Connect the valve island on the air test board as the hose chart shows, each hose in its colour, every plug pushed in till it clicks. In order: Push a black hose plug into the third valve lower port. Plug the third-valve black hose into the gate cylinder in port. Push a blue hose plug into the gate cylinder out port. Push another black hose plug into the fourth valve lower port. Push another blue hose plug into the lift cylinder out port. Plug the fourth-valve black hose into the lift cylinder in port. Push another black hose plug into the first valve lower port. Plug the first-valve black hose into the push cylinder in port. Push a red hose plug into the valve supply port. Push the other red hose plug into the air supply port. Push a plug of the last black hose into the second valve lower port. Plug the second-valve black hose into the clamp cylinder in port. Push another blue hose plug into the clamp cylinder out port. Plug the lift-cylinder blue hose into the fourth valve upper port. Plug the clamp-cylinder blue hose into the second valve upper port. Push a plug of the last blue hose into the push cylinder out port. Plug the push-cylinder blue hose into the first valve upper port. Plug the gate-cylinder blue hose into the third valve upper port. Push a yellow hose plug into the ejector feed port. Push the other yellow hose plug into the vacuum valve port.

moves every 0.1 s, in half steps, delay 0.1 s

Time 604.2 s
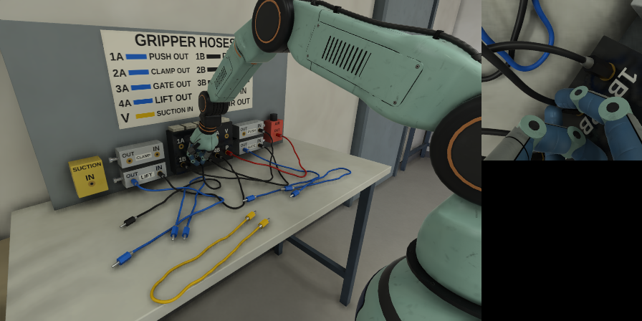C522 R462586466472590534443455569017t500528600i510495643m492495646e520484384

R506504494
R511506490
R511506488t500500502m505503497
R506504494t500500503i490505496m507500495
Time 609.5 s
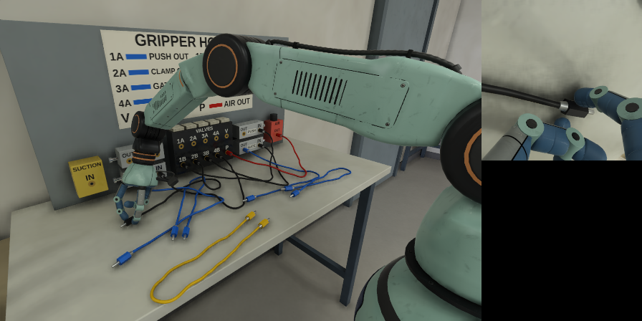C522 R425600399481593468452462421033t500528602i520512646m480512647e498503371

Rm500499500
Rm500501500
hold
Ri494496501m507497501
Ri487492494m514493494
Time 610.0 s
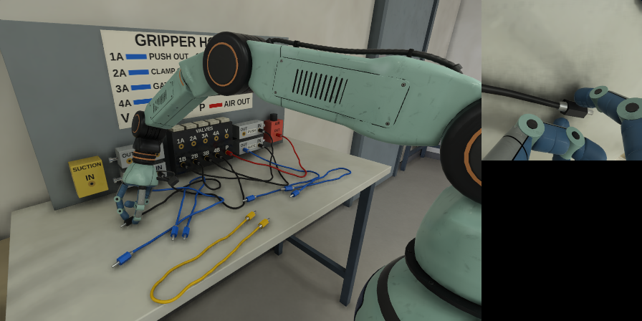C522 R425600399481593468452462421033t500528602i520511646m480511647e498502371

Ri487492493m514493493
Ri487493493m513493493
Ri486495492m513494492
Ri485497492m514496492
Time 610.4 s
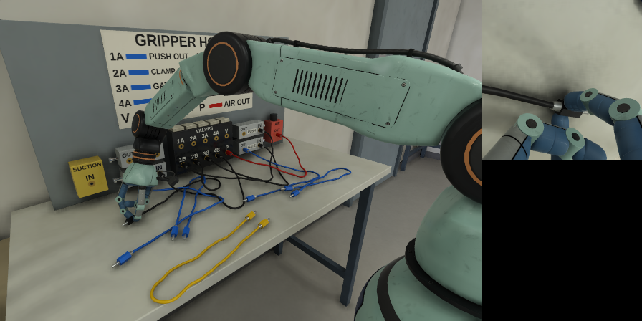C522 R425599399481593468452462421020t500528602i512504643m488505644e498502371

Ri485498492m515497492
hold
hold
Rt500499497
hold
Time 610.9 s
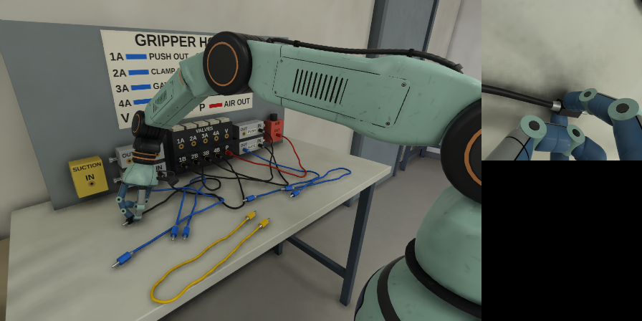C522 R425599399481593468452462421019t500528601i512504643m488504643e498502371

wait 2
R500494500t500501501
R500484500
R500474500t500501502
R500470500t500500502
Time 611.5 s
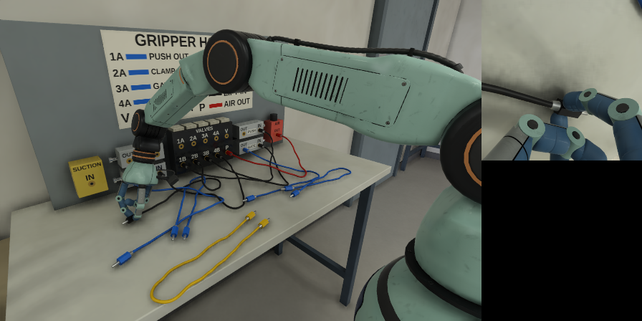C522 R425598399481593468452462421019t500528600i512503643m488504643e498501371

R500480500
hold
hold
hold
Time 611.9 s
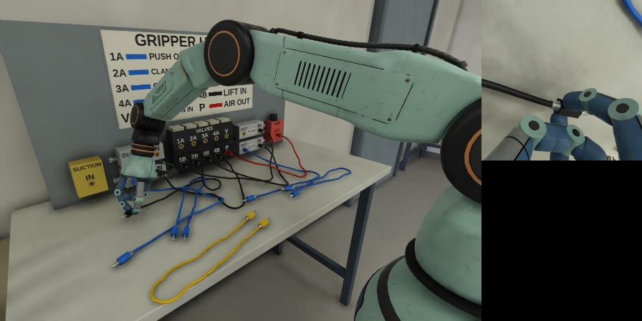C522 R425594399481593468452462421019t500528602i512503643m488504643e499498371

R504474501501506502500
R511446503502518499500
R527428504503544497500
R538426507501566497500
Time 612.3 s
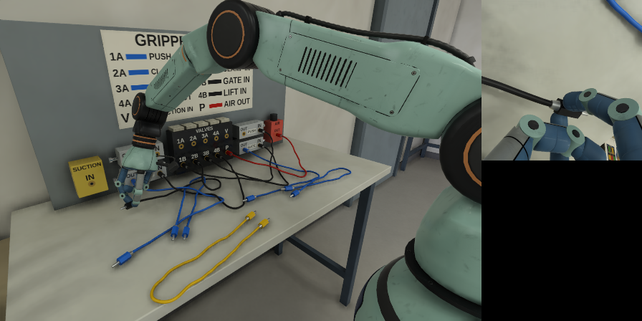C522 R427586399477593471444463426019t500528602i512503643m488504643e501491370

R539434508497576503500
R533450510494578508500
R532458515494578513500
R531462517496578514500
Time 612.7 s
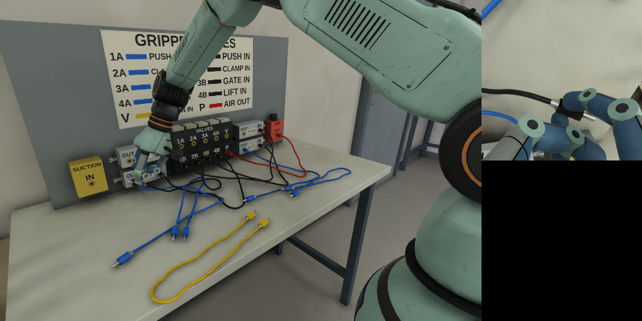C522 R435573402461591487414459470019t500528602i512503643m489504643e512467365

R531468524497578511500
R528474527499576509500
R521486531499564504500
R514496531500552500500
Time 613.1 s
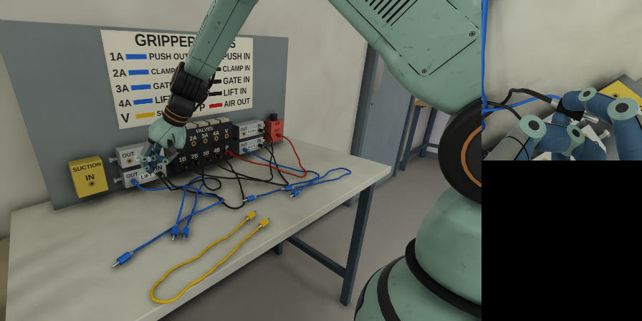C522 R441566408452587512416451522019t500528602i512503643m489505643e520455359

R509502529501544497500
R506504525501540497500
R504506524499536498500
R498508526499534498500
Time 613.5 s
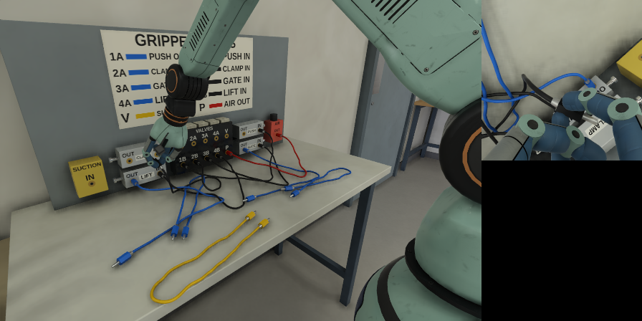C522 R443567414459587526427451547019t500528602i512503643m489505643e520454357

R491512537496534495500
R485516551492532490500
R475522565489526487500
R466524570486516483500
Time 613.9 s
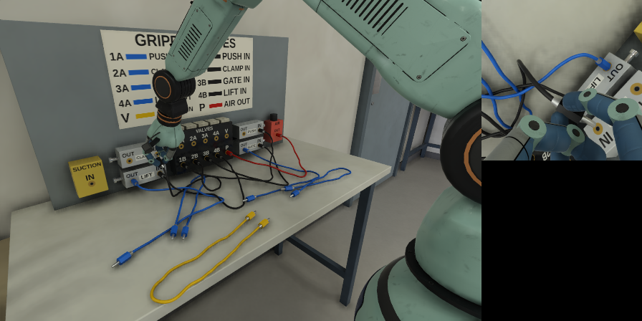C522 R441570424470590530438457566019t500528602i512503643m489504643e515460360

R467522559485510486500
R473516545489506491500
R485508524494504496500
R496502508
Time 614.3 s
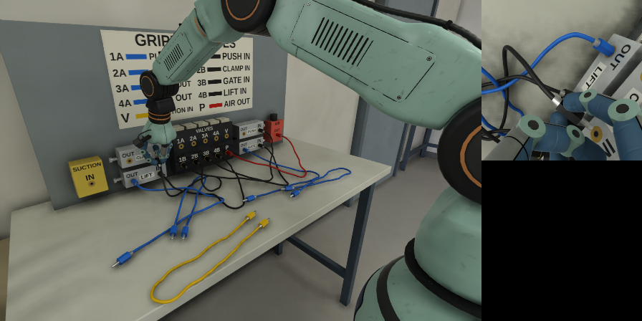C522 R435574435481595523439470574019t500528602i511504643m488503643e507477369

hold
hold
hold
hold
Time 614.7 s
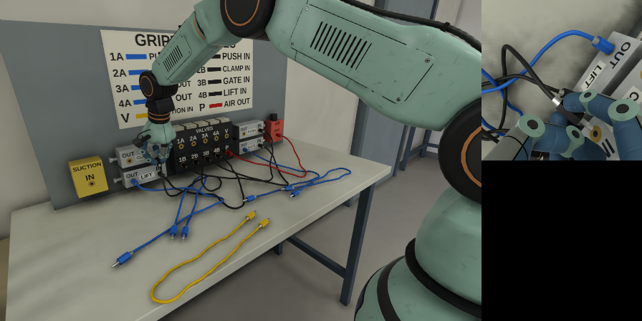C522 R435574436481596523440470574019t500528602i511504643m488503643e507479369

R508500480503490501500
R516500459505478503500
R518500439506466504500
R515506430504456505500
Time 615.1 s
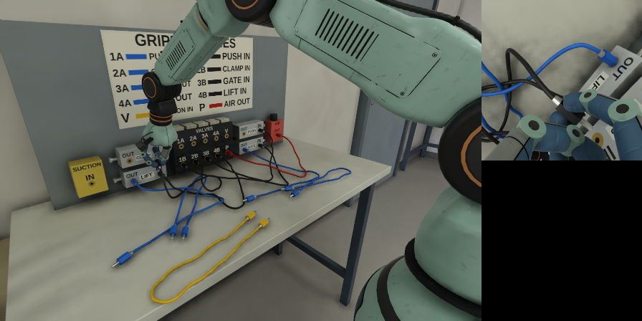C522 R437574430477595523432468566019t500528602i511504643m488503643e509474367

R508510434501446502500
R498514444499438498500
R490518449499432496500
R483520449497430497500
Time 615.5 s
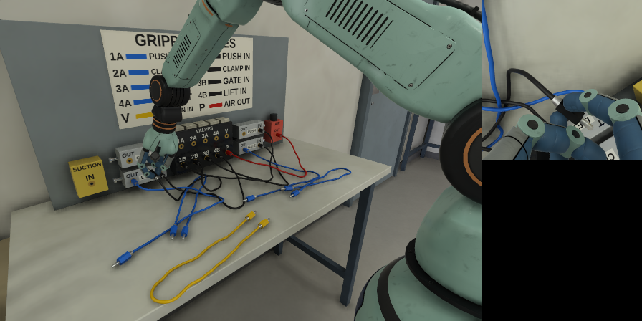C522 R437577416469594513411466532019t500528602i511504643m488503643e512466363

R479522448497428497500
R476524451499428496500
R472530452499428498500
R465536452500428500500
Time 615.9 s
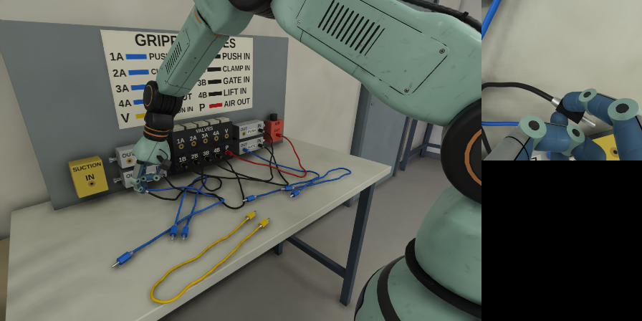C522 R432582404470595495407469481019t500528602i512503643m489504643e508471364

R462538454500430500500
R460540454498430501500
R464542459499442503500
R467542462497456503500
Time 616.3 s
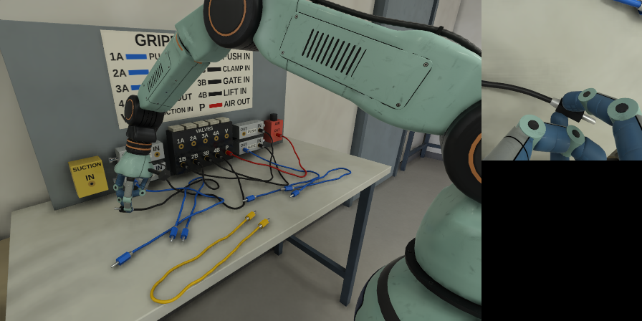C522 R424590394477595480429469437019t500528602i512503643m489504643e500483364

R474534473497474503500
R481528481497488503500
R491516490497498503500
hold
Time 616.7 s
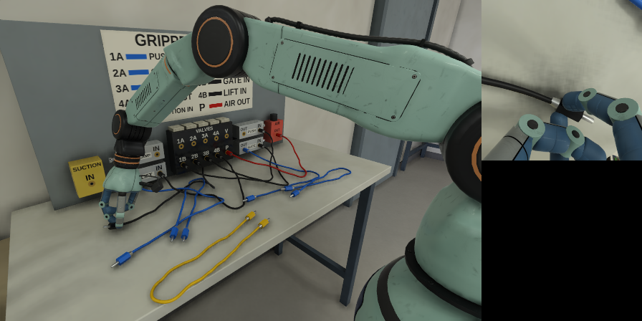C522 R419598388479594474442467426019t500528602i512503643m489503643e495494364

hold
hold
Rt500500498i504503499m497503498
Ri508505499m492505499
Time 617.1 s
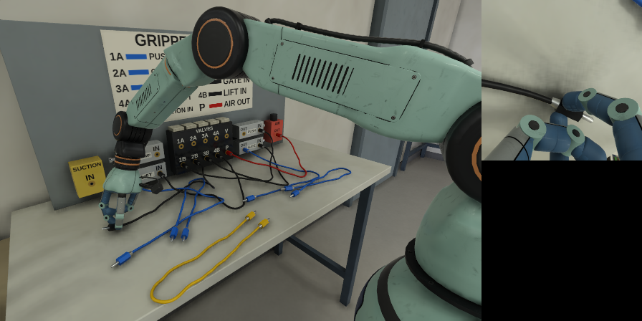C522 R419598388478594474441466426019t500528602i512503643m489503643e495495364

Rt500500499i508505498m492505498
Rt500500501i508505499m492505499
Ri506505503m493505503
Ri501503504m497504504
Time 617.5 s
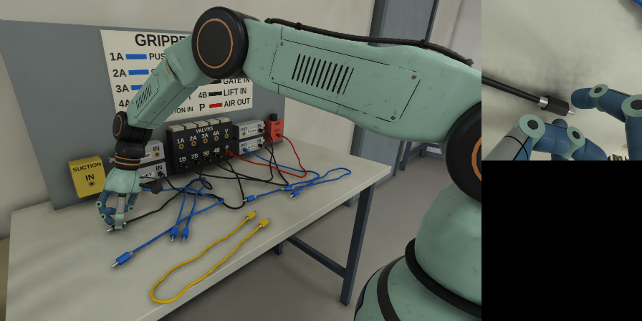C522 R419598388478594474441466427032t500528601i520508641m480508641e495495364

Rt500500501i498501504m501501504
Ri497500503m502500503
Rm502500502
hold
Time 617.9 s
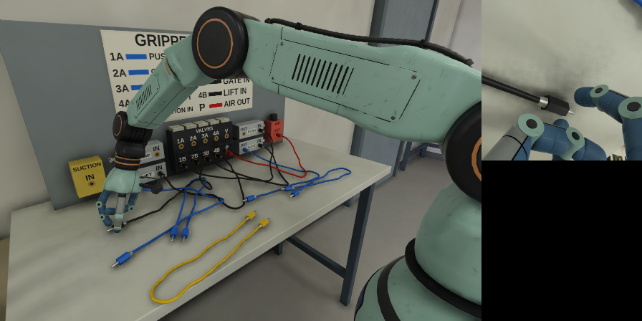C522 R419598388478594474441466427034t500528602i520511646m479511646e495495364

hold
R504502505500504500500
R506504511498506501500
R504506513497508503500
R504506513497510503500
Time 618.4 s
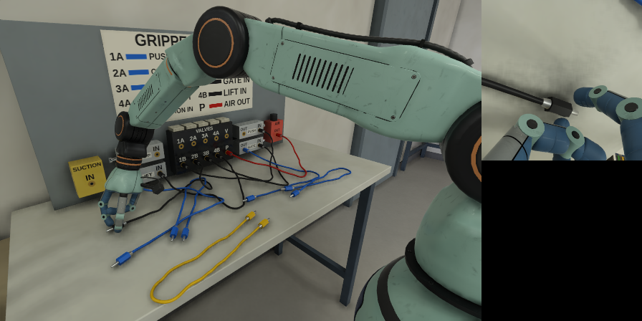C522 R419598389477594474440465428033t500528603i520511647m480511646e496494365

R506506513497510503500
R506506513496508501500
hold
hold
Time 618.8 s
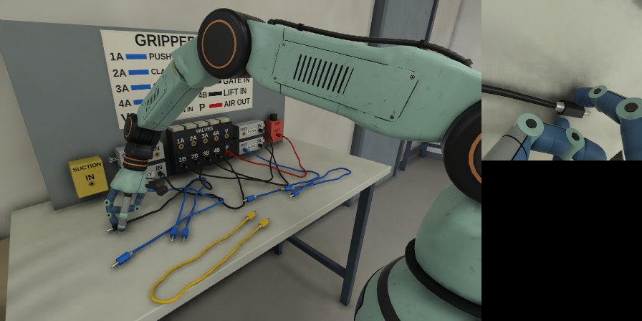C522 R421599392474593473436462433033t500528602i520511647m480511646e497495367

hold
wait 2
R500502500
R500504500
R500504500
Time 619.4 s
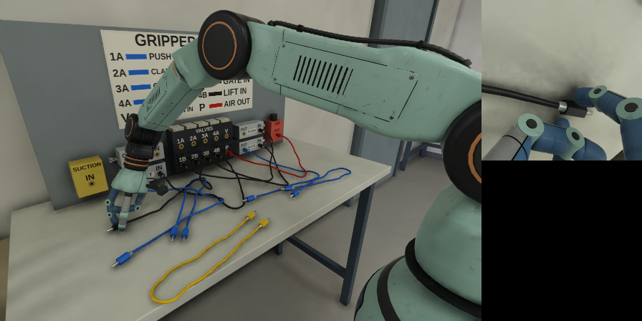C522 R421600392474593473435462434033t500528602i520511647m480511646e497495367

R500504500i500501500
R500500500m501500501
Ri500501500
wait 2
Rm500500499
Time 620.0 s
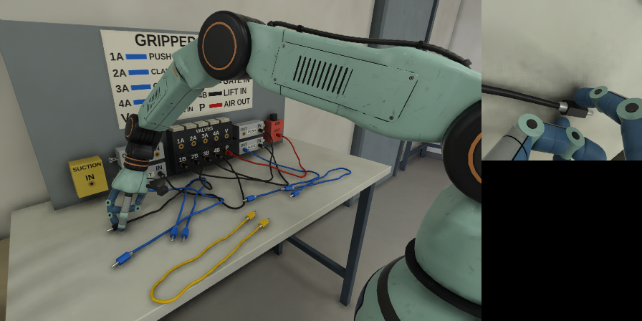C522 R421600392474593473435462434033t500528602i520512647m481512647e497495367

hold
Rm500499498
R500498500501498491500i500499500
R497494499501498479500m499500500
R496494499503496472500
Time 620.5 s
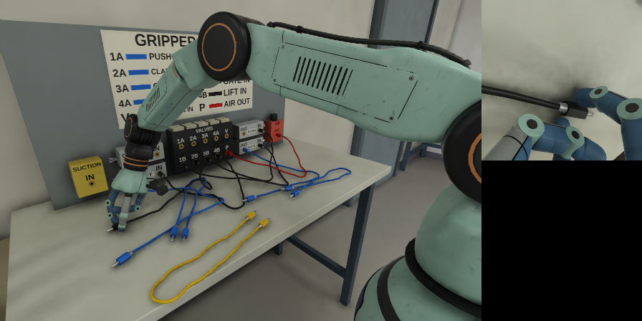C522 R421600392476593473435464433033t500528603i520512647m481511645e496496367

R496498501505496471500
R498498501503498478500
Rm500500501
hold
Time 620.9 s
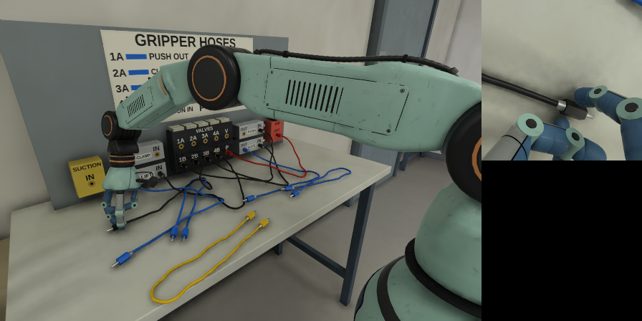C522 R420599392496597474431479431033t500528602i520511647m480511646e492508364

hold
R500502500i497499500m499501501
Ri489494497m499501500
Ri487493494m507496501
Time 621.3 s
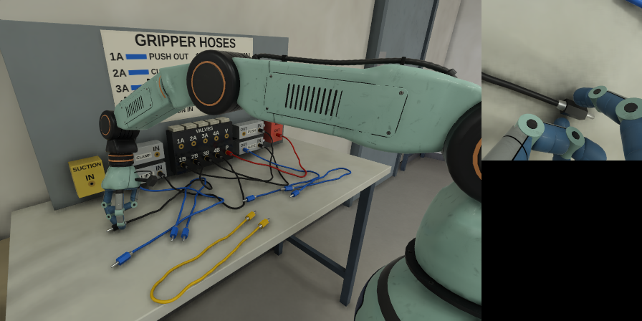C522 R420599392496597474431479431032t500528602i518510647m480511647e492509364

Ri487492493m509495498
Ri487493492
Ri487494492
hold
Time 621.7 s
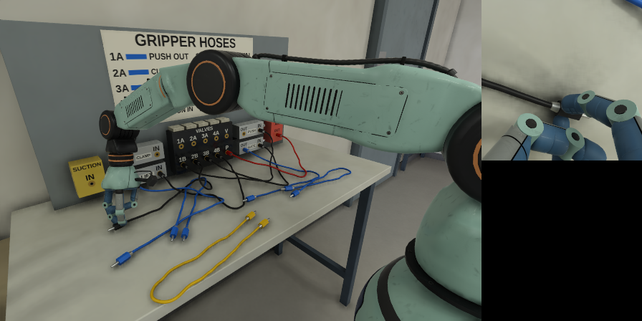C522 R420599392496597474431479431021t500528603i509503642m483509647e492509364

Ri488497493
Ri490498494m508498498
Ri490499495
Rt500500497
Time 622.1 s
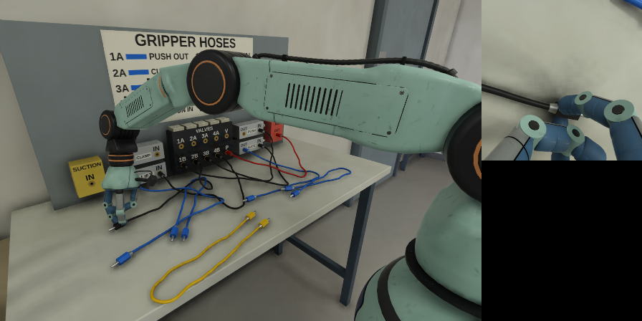C522 R421598392496597474431479431021t500528603i507501641m482508647e492509364

Rt500499497m508498497
Ri508505502m498501500
Ri506504499m496502500
Ri506504499m495503500
